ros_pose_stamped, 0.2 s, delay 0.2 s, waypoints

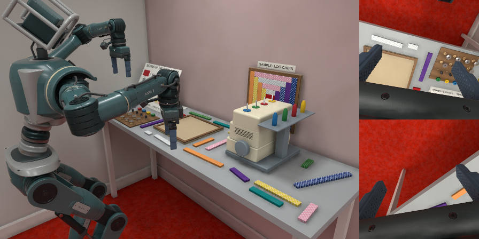R 258 -490 202, 1 0 -100, 50 87 0, 110. L 351 -21 353, 0 0 -100, 0 100 0, 110. Base. Camera -275 -1173 610, 60 71 -36, 76 -65 -3
right_pose: {position: {x: 0.2580, y: -0.4901, z: 0.2023}, orientation: {x: 0.260, y: 0.966, z: 0.001, w: 0.003}}
right_gripper: {position: 0.1100}
left_pose: {position: {x: 0.3514, y: -0.0208, z: 0.3526}, orientation: {x: 0.000, y: 1.000, z: 0.000, w: 0.000}}
left_gripper: {position: 0.1100}
base: {forward: 0.0000, left: 0.0000, turn_left: 0.000}

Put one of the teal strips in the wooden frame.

right_pose: {position: {x: 0.2584, y: -0.4898, z: 0.2021}, orientation: {x: 0.260, y: 0.966, z: 0.000, w: 0.002}}
left_pose: {position: {x: 0.3518, y: -0.0208, z: 0.3525}, orientation: {x: 0.000, y: 1.000, z: 0.000, w: 0.000}}
base: {forward: 0.0272, left: -0.0347, turn_left: -0.003}
